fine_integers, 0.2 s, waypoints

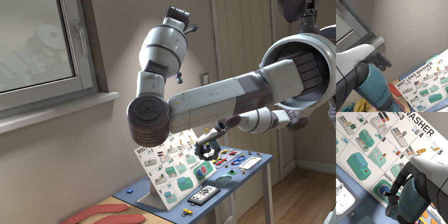R 544 54 116, 5 -2 -100, 95 30 4, 0, tips 25 43 132, 28 68 135, 9 56 79. L 536 272 560, 0 0 -100, -100 0 0, 119, tips 22 14 152, 30 -130 154, 6 -130 154. Base. Camera -348 1169 740, 69 -69 -24, -72 -68 -14
54433,5426,11622,18242,24972,156,0,2454,4310,13249,2775,6794,13508,862,5589,7854,53609,27224,55953,22210,-22207,-30,11900,2151,1365,15190,2990,-12961,15359,581,-13012,15448,0,0,0

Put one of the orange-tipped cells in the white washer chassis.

52456,11010,9222,19547,24006,238,0,2502,4618,13135,2841,6429,13298,864,5591,7844,53582,27233,55985,22205,-22207,0,11900,2151,1365,15190,2990,-12961,15359,581,-13012,15448,-7,-5,-1
